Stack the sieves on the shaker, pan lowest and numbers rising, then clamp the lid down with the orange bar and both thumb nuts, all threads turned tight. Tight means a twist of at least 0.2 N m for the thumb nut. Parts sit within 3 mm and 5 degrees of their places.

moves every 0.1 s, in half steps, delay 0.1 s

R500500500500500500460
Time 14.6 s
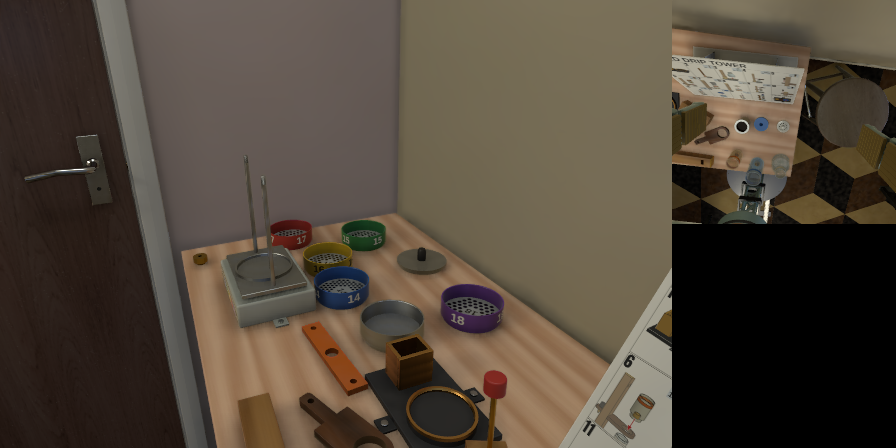C522 R603492267500600500535500406176e495364243

R490508517500498500460
R474520543500492500460
R459530570500488500460
R450536585500488500460
R445540594500488500474
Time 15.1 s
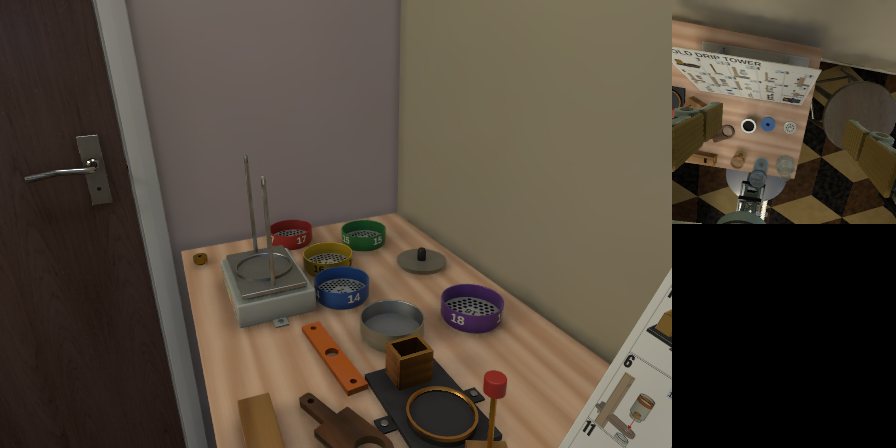C522 R597497277500600500540500408141e494364247

R443542596500488500500
R443542594502488500500
R443540594502488502500
R443540594502488502500
R445542596502488502500
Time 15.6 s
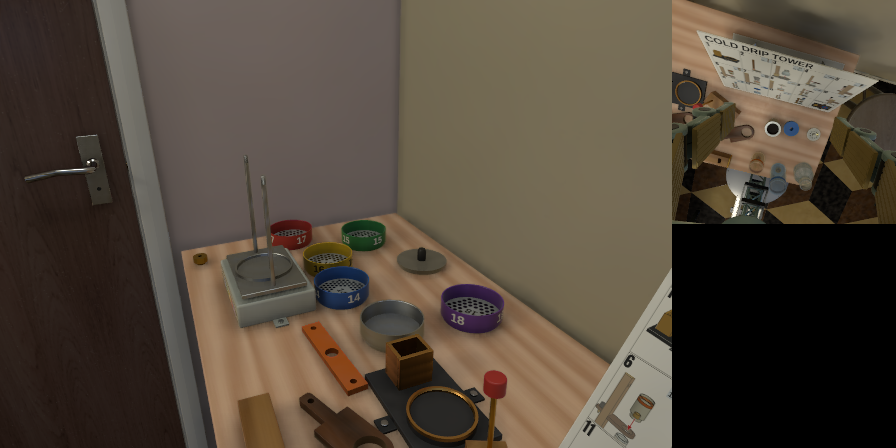C522 R580509304500600499551499414122e488364262

R445542594502488502500
R445542594504488502500
R443542594504488502500
R443540594504488500500
R443542594502488502500
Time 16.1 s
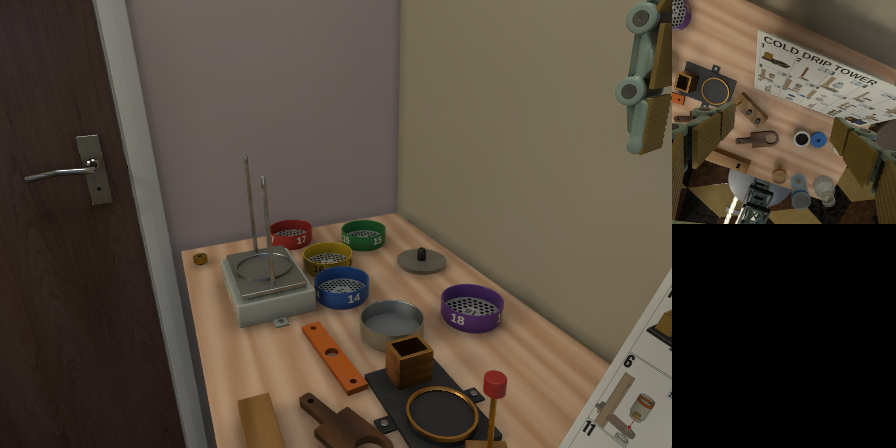C522 R567519326500600499559499419122e486366273

R445542594502488502500
R447542594504488502500
R443542594504488502500
R443542594504488502500
R445544596502488502500
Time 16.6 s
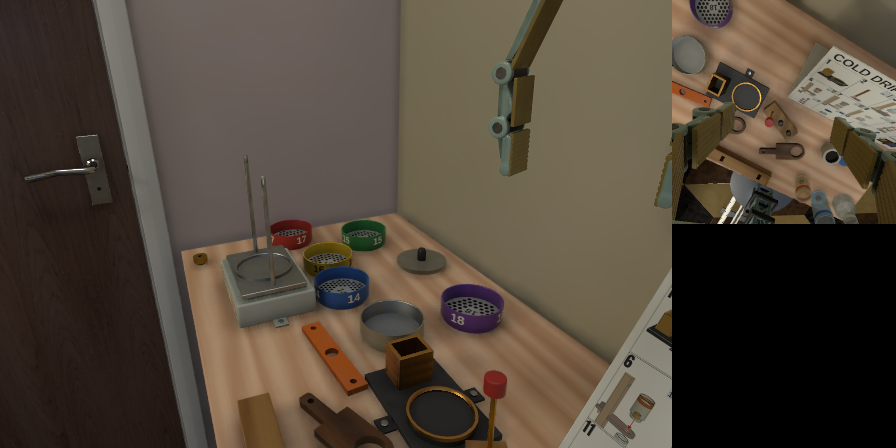C522 R551531354500600499568499427122e482373292

R445540594502488500500
R445542594504488500500
R443542596504488502500
R445542594504488502500
R447548594504488502500
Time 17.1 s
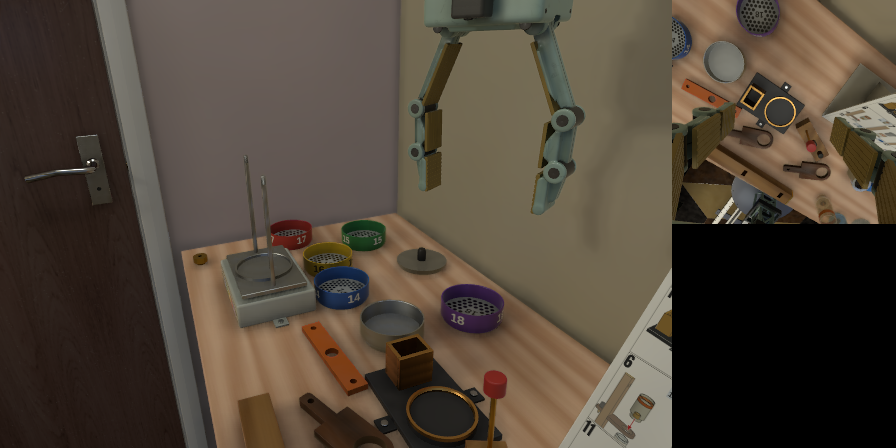C522 R536542378500600498576499435122e478381310

R447552590504488500500
R450562585504488500500
R454572581504488502500
R461584570504488502500
R466594562504488500500
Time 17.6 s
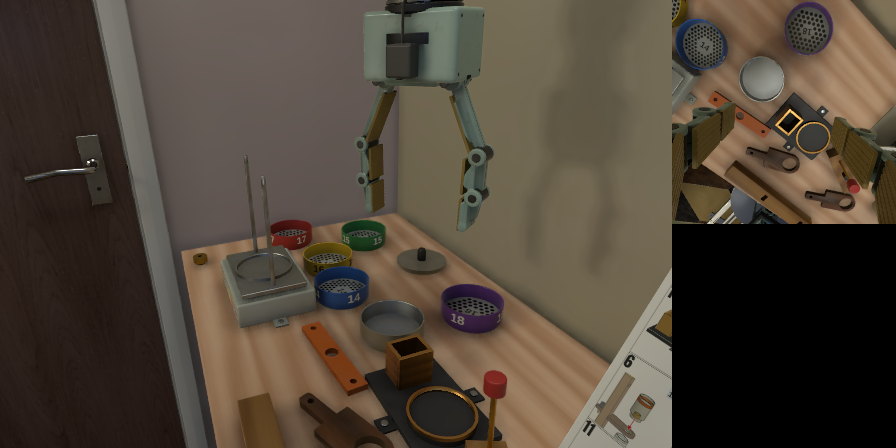C522 R524557398500600498582499442122e476391324

R471600549504488500500
R480606538504490500500
R486608525504490500500
R491604515504488500500
R497588506504488500500
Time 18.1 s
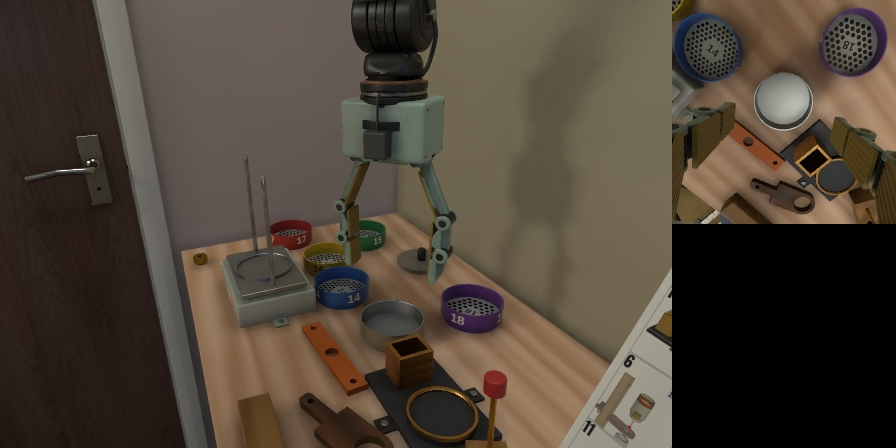C522 R517586409500600498588499452122e477413342

R502572502504488500500
R502546500504492500500
hold
R500502498502498500500
hold
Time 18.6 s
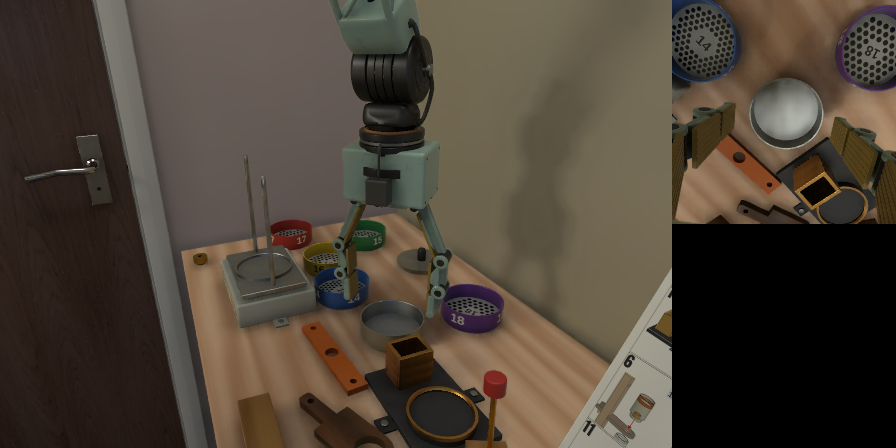C522 R518596409500600500590500457122e480420346

R502502500
hold
R502506500
R504518500
R506528499
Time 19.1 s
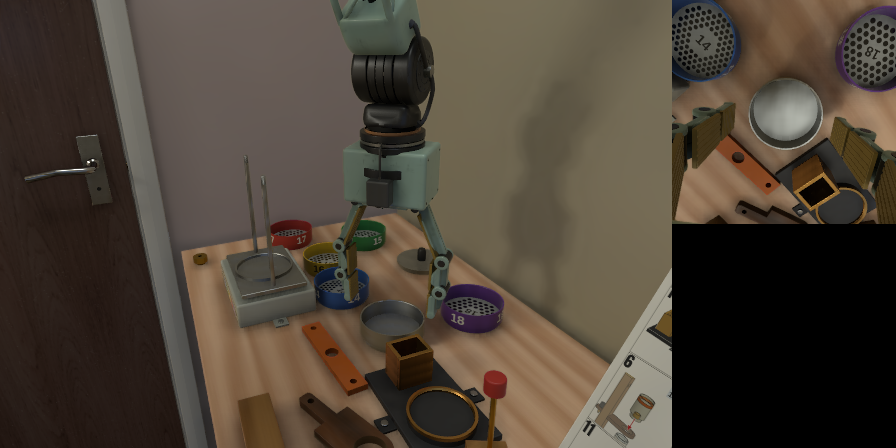C522 R518598409500600500591500458122e480421346

R504530500
R502530502
R500530502
R500528500
R500520500
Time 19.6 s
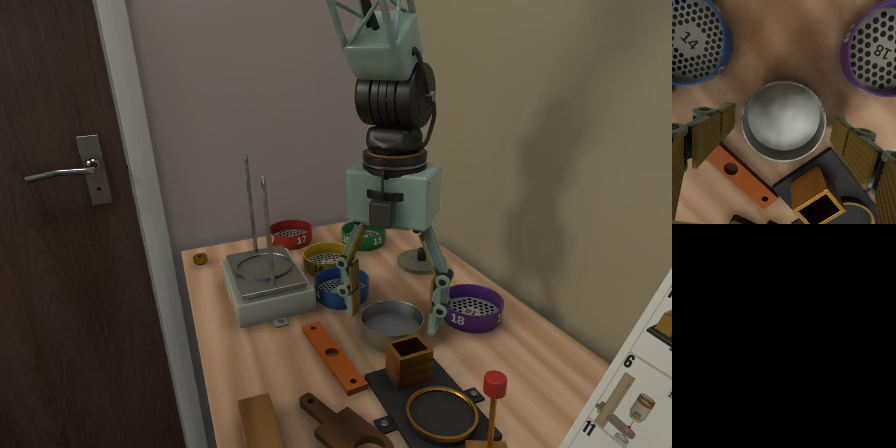C522 R518605409500600500591500458122e482426348

R500510500
R500506500
hold
hold
R500500500500500500476
hold
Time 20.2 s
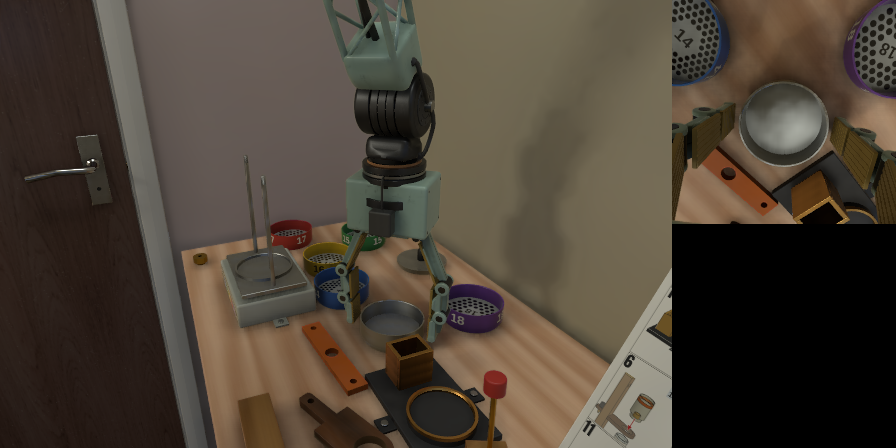C522 R518607409500600500591500458122e482428349

hold
hold
hold
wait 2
R500496500500500500495
R500486500
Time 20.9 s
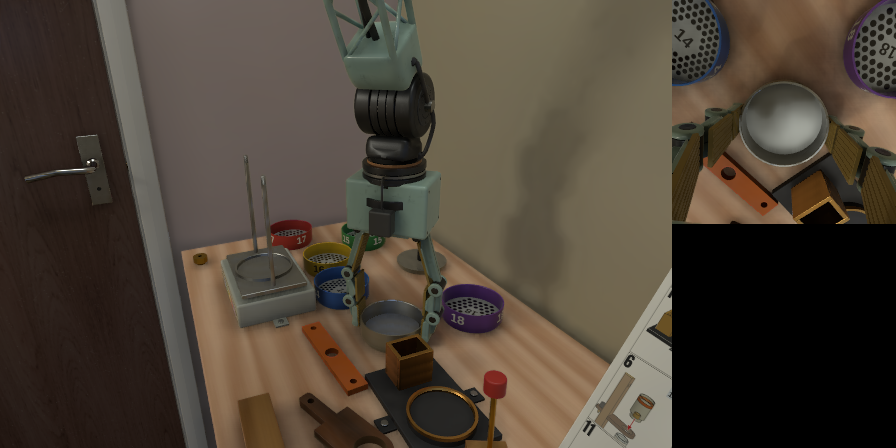C522 R518607409500600500591500458102e482428349

R498464502500498500500
R493444507500496500500
R480430520500492500500
R463432536498490500500
R447442553498490500500
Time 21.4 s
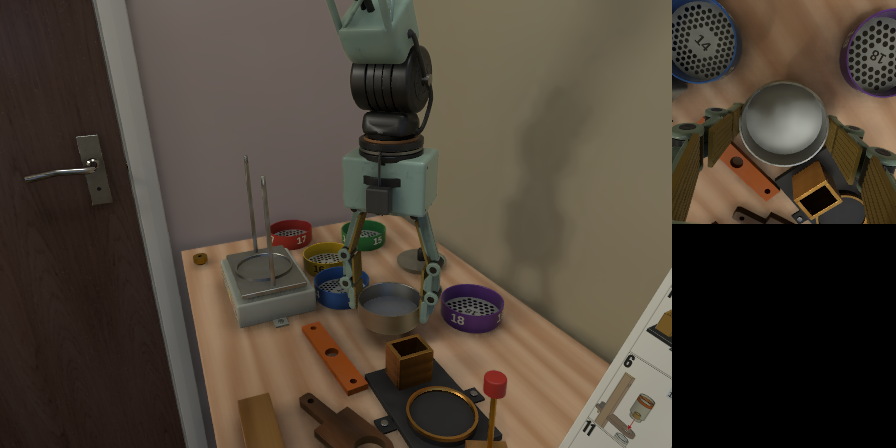C522 R517597411500600501592500460102e479421346

R434456567498492500500
R427472574500490500500
R423480576502490500500
R421490576502490502500
R419492574502490502500
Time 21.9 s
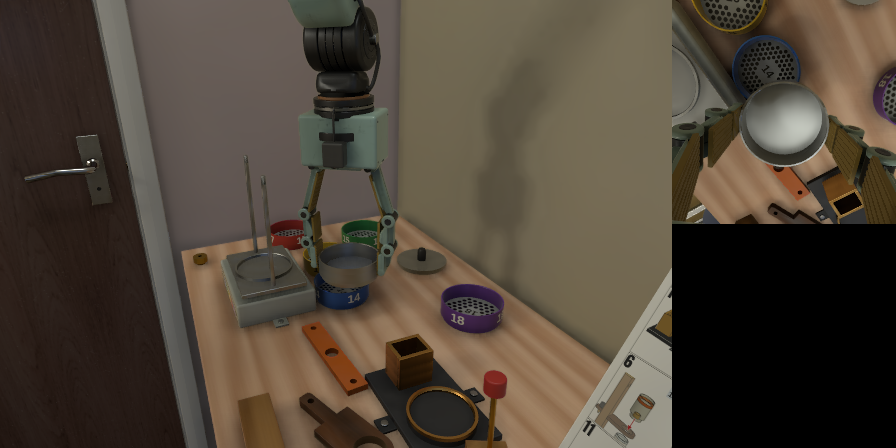C522 R498587429501600499595499469102e462419354

R419496572502490502500
R416496567502490502500
R417494554502490502500
R417494538502490502500
R425496513504492502500
